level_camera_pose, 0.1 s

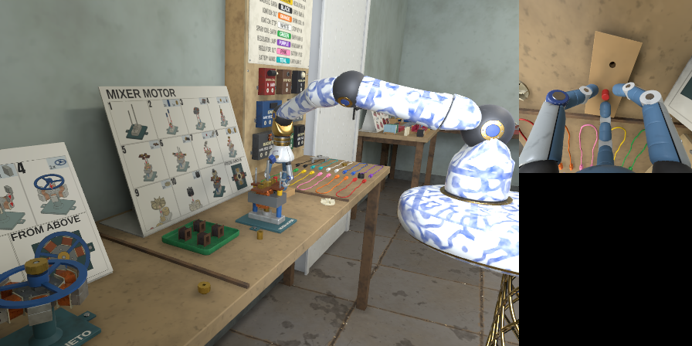R 85 371 1291, 0 100 1, -60 -1 80, 25, tips 0 -21 146, 18 10 147, -18 10 147. Base. Camera 412, 1 25 97, 100 -3 0
R521593573500600501440499580025t500500500i500500500m500500500 B500500500

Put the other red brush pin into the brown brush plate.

R521593573500600501440499580017t500505500i495498500m505497500
